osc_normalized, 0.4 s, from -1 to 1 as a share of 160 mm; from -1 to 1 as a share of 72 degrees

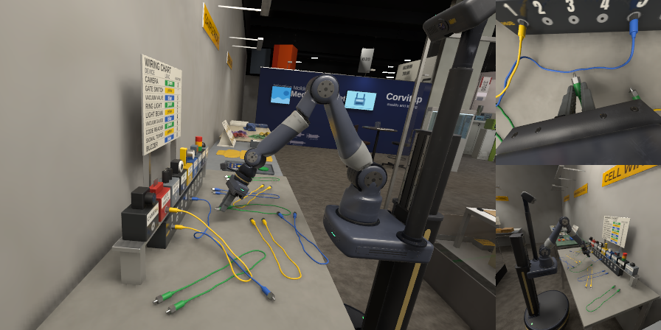R 591 27 66, 47 13 -87, 30 -95 2, 12. Base. Camera 529 899 474, -2 -97 -26, -100 0 9

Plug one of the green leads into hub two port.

[0.225, 0.312, 0.019, 0.003, 0.002, -0.147, 1.00, 0.000, 0.000, 0.000]
